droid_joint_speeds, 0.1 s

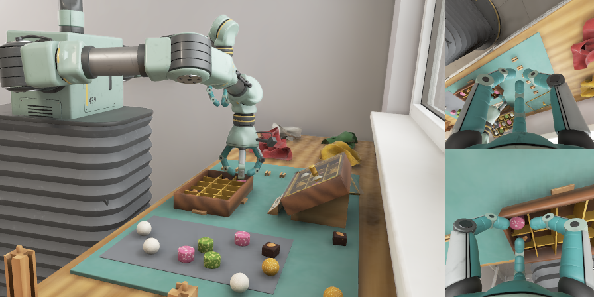R joints 97 -5 -111 78 -102 83 15, 484 97 50, 0 0 -100, -76 -65 0, 38, tips 0 -27 133, 23 13 133, -24 13 133. L joints 102 70 -78 124 157 -135 13, 362 347 230, 1 0 -100, 8 100 0, 15, tips 0 15 147, 14 -8 147, -13 -8 147. Torso joints 319. Base. Camera 676 -999 384, -22 95 -22, 97 23 4

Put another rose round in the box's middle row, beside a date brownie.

[0.12, 0.21, 0.02, 0.22, 0.02, 0.03, -0.02, 0.69, 0.000, 0.000, 0.000, 0.000, 0.000, 0.000, 0.000, 0.000, 0.000, 0.00, 0.00, 0.00, 0.00, 0.00, 0.00, 0.01, 0.89, 0.000, 0.000, 0.000, 0.000, 0.000, 0.000, 0.000, 0.000, 0.000, 0.000, 0.000, 0.000, 0.00]
